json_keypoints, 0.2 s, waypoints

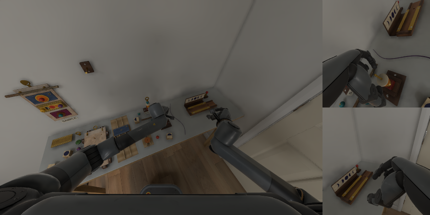R 496 -294 233, 61 22 -76, 47 -87 12, 23, tips 17 19 123, 26 73 125, 6 44 75, -13 40 67. L 569 -21 91, -3 -3 -100, -97 26 2, 29, tips 18 -15 108, 27 -77 109, 6 -44 68, -13 -41 61. Base. Head 0 50. Camera 127 0 729, 64 0 -77, 0 -100 0
{"right": {"points": [422.9, -321.3, 324.0, 486.0, -275.7, 230.2, 506.2, -313.3, 235.4], "thumb": [16.7, 18.9, 123.4], "index": [25.9, 73.3, 125.0], "middle": [5.6, 43.6, 75.2], "ring": [-13.1, 40.4, 67.1]}, "left": {"points": [572.8, -18.3, 211.0, 545.5, -15.1, 91.7, 592.7, -27.6, 90.5], "thumb": [17.5, -15.4, 107.7], "index": [26.8, -77.1, 108.7], "middle": [5.6, -44.4, 68.1], "ring": [-13.2, -40.6, 61.2]}, "base": [0.0, 0.0, 0.000], "head": [0.001, 0.871]}

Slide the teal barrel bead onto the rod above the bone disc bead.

{"right": {"points": [422.9, -320.6, 324.3, 486.0, -274.9, 230.5, 506.2, -312.6, 235.7], "thumb": [16.8, 19.2, 123.5], "index": [25.9, 73.1, 125.0], "middle": [5.6, 43.6, 75.5], "ring": [-13.2, 40.4, 66.5]}, "left": {"points": [570.7, -2.3, 246.1, 542.5, 2.2, 126.9, 590.8, -12.0, 125.6], "thumb": [17.7, -13.9, 107.7], "index": [27.1, -78.1, 108.6], "middle": [5.6, -43.9, 73.5], "ring": [-13.3, -40.1, 66.1]}, "base": [-0.1, 0.0, 0.001], "head": [0.002, 0.868]}
